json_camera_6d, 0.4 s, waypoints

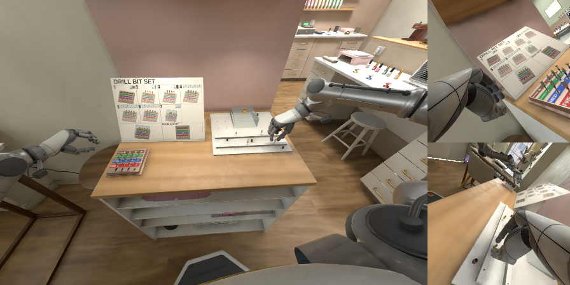R 292 -18 675, -7 70 71, -100 0 -9, 7, tips 16 34 134, 17 67 136, 7 47 80, -11 43 71. L -519 11 611, 21 20 96, -30 95 -13, 15, tips 16 -35 134, 24 -66 136, 6 -66 135, -11 -67 131. Base. Head -14 45. Camera 517, 0 -71 -71
{"right": {"position": [0.292, -0.018, 0.675], "rotation": [0.064, 0.709, -0.702, -0.996, -0.002, -0.093], "gripper": 0.007, "thumb": [0.016, 0.034, 0.134], "index": [0.017, 0.067, 0.136], "middle": [0.007, 0.047, 0.080], "ring": [-0.011, 0.043, 0.071]}, "left": {"position": [-0.519, 0.011, 0.611], "rotation": [0.932, 0.259, -0.256, -0.299, 0.945, -0.132], "gripper": 0.015, "thumb": [0.016, -0.035, 0.134], "index": [0.024, -0.066, 0.136], "middle": [0.006, -0.066, 0.135], "ring": [-0.011, -0.067, 0.131]}, "base": [0.000, 0.000, 0.000], "head": [-0.244, 0.785]}

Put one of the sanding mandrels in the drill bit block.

{"right": {"position": [0.292, -0.018, 0.674], "rotation": [0.064, 0.710, -0.701, -0.996, -0.002, -0.093], "gripper": 0.000, "thumb": [0.017, 0.040, 0.134], "index": [0.018, 0.059, 0.136], "middle": [0.007, 0.047, 0.080], "ring": [-0.011, 0.043, 0.071]}, "left": {"position": [-0.519, 0.011, 0.611], "rotation": [0.935, 0.253, -0.250, -0.292, 0.947, -0.133], "gripper": 0.014, "thumb": [0.016, -0.035, 0.135], "index": [0.024, -0.066, 0.136], "middle": [0.006, -0.066, 0.136], "ring": [-0.011, -0.068, 0.131]}, "base": [0.000, 0.000, 0.000], "head": [-0.242, 0.784]}
